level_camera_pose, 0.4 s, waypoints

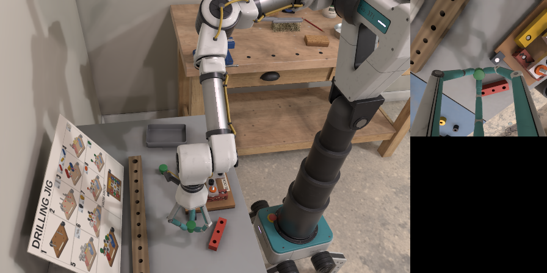R 5 893 507, 1 100 0, 92 -1 39, 22, tips 0 -17 198, 16 9 199, -14 9 199. Camera 944, 4 72 70, 100 -5 0
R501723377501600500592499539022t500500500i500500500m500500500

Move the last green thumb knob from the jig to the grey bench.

R499729374500600500597500525007t500521493i466484484m531483485
